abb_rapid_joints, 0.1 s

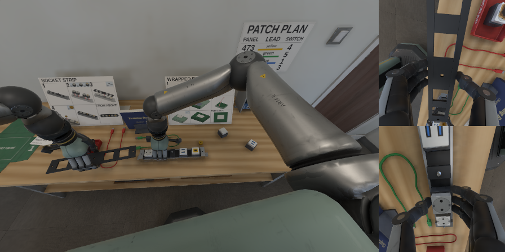R joints 98 4 -112 97 -62 3 12, 467 59 842, 3 10 -99, -99 16 -2, 37, tips 0 -28 145, 23 27 146, 0 26 147, -23 26 146. L joints 121 61 -127 118 -75 8 -35, 451 337 920, 0 0 -100, 100 1 0, 53, tips 0 36 145, 23 -35 147, 0 -34 147, -23 -34 147. Torso joints 703. Base. Head -12 50. Camera 131 -15 1425, 62 -13 -77, -21 -98 0
T_ROB_R: MoveAbsJ [98.3,4.3,-112.3,97.2,-62.0,3.2,11.8], vmax, fine, tool0;
T_ROB_R: g_MoveTo 36.5;
T_ROB_R: Set_thumb [0.0,-28.0,144.8];
T_ROB_R: Set_index [23.0,26.6,146.5];
T_ROB_R: Set_middle [0.0,26.2,146.7];
T_ROB_R: Set_ring [-23.0,25.9,146.5];
T_ROB_L: MoveAbsJ [120.7,60.5,-126.7,118.5,-74.6,8.3,-35.3], vmax, fine, tool0;
T_ROB_L: g_MoveTo 53.1;
T_ROB_L: Set_thumb [0.0,36.3,144.9];
T_ROB_L: Set_index [23.0,-34.6,146.6];
T_ROB_L: Set_middle [0.0,-34.5,146.6];
T_ROB_L: Set_ring [-23.0,-34.4,146.6];
Set_torso [703.3];
Set_base [0.0,0.0,0.0];
Set_head [-12.0,50.1];

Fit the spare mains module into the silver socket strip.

T_ROB_R: MoveAbsJ [98.4,-0.3,-113.3,92.8,-65.3,5.6,12.0], vmax, fine, tool0;
T_ROB_R: g_MoveTo 21.0;
T_ROB_R: Set_thumb [0.0,-10.2,139.1];
T_ROB_R: Set_index [23.0,17.2,143.9];
T_ROB_R: Set_middle [0.0,14.9,143.8];
T_ROB_R: Set_ring [-23.0,16.0,143.8];
T_ROB_L: g_MoveTo 37.7;
T_ROB_L: Set_thumb [0.0,22.6,142.8];
T_ROB_L: Set_index [23.0,-27.1,145.6];
T_ROB_L: Set_middle [0.0,-27.5,145.6];
T_ROB_L: Set_ring [-23.0,-27.0,145.6];
Set_base [0.0,-0.1,0.0];
